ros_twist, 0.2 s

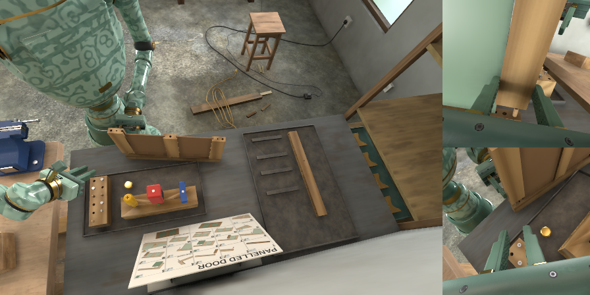R 388 -272 198, -13 69 -71, 98 21 3, 22. L 355 -105 101, 60 -80 -5, -80 -60 -2, 49. Base. Camera 823 -255 961, -18 40 -90, 79 60 11

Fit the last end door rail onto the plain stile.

right_twist: {linear: {x: 0.000, y: 0.000, z: 0.000}, angular: {x: 0.00, y: 0.00, z: 0.00}}
right_gripper: {position: 0.022}
left_twist: {linear: {x: 0.006, y: 0.010, z: -0.013}, angular: {x: -0.03, y: 0.02, z: 0.01}}
left_gripper: {position: 0.040}
cmd_vel: {linear: {x: 0.000, y: 0.000}, angular: {z: 0.00}}
